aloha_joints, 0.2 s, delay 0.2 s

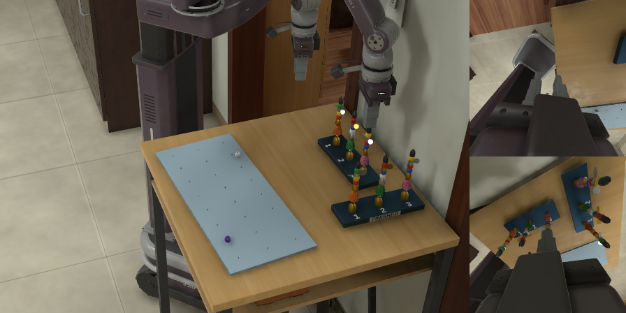R joints 3 46 26 71 0 37 -37, 529 -211 973, 1 0 -100, 56 -83 1, 0. L joints -40 21 62 96 4 2 65, 256 24 907, -1 0 -100, 48 -88 -1, 26. Torso joints 842. Camera 889 -1619 1937, -36 71 -60, 89 46 1
[-0.699, 0.358, 1.082, 1.682, 0.061, 0.028, 1.134, 0.28, 0.047, 0.808, 0.449, 1.236, -0.002, 0.640, -0.639, 0.00, 0.842]

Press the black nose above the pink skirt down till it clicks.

[-0.701, 0.356, 1.080, 1.687, 0.059, 0.027, 1.138, 0.28, 0.046, 0.793, 0.451, 1.249, 0.000, 0.643, -0.639, 0.00, 0.842]
